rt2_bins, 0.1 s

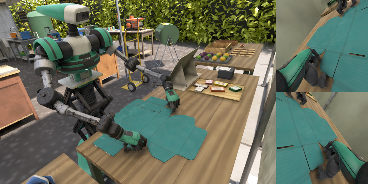R 639 -194 0, 9 6 -99, 76 64 11, 31, tips 12 15 107, 16 77 107, 6 44 74, -10 40 66, -22 39 60. L 634 191 0, 9 -7 -99, -76 64 -11, 30, tips 13 -15 107, 16 -77 108, 6 -44 74, -10 -40 66, -21 -39 60. Base. Camera 1037 -611 618, -57 68 -46, 79 60 -9

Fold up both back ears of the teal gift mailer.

0 128 129 134 128 128 128 176 129 129 128 128 128 128 128 128 128 128 128 128 128 128 128 128 127 134 128 128 128 177 129 128 128 128 128 128 128 128 128 128 128 128 128 128 128 128 128 128
